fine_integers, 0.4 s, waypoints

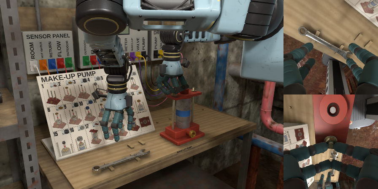R 393 14 198, 0 0 -100, -98 18 0, 8, tips 19 -12 109, 19 13 109, -19 6 108, -19 -6 108. L 439 239 122, 1 -1 -100, 29 -96 1, 68, tips 18 43 131, 19 -42 131, -19 -42 131, -19 42 131. Base. Camera -110 757 464, 63 -73 -28, -76 -65 0
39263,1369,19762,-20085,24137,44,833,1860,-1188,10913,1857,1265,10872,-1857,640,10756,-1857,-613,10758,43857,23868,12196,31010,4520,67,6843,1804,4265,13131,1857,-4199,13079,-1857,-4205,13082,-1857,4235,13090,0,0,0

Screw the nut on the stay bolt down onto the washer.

40428,670,19609,-10273,29654,91,0,1860,-586,10513,1857,416,10325,-1857,131,10353,-1857,-110,10354,43851,23861,12201,31020,4523,69,6813,1807,4234,13085,1857,-4237,13077,-1857,-4198,13081,-1857,4236,13091,-15,2,-2
